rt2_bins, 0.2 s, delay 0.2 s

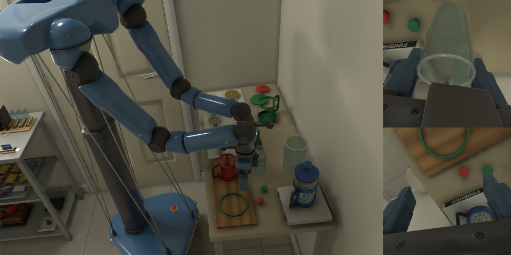R 608 -197 192, 0 0 -100, 0 100 0, 94. L 631 -13 143, 29 -2 -96, 5 100 0, 71. Base. Camera 741 -1016 1136, -28 72 -63, 96 26 -12

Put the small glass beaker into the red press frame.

0 128 128 128 128 128 128 0 111 130 159 128 126 121 88 128 128 128
